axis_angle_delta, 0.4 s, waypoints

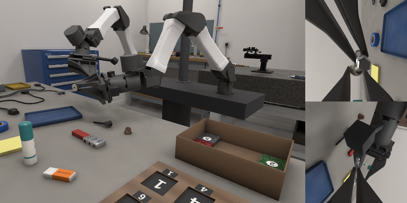R 535 7 939, 45 71 -54, 18 52 84, 5. L 614 39 924, 90 -42 -13, -20 -13 -97, 21. Camera 933 671 1067, -71 -65 -28, -68 73 2

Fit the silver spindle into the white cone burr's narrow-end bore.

right position: -0.1 0.3 0.5; rotation: -0.01 -0.01 1.00 4.2; gripper: 0.0
left position: -0.5 -0.3 0.0; rotation: -0.16 -0.02 -0.99 2.6; gripper: 1.1
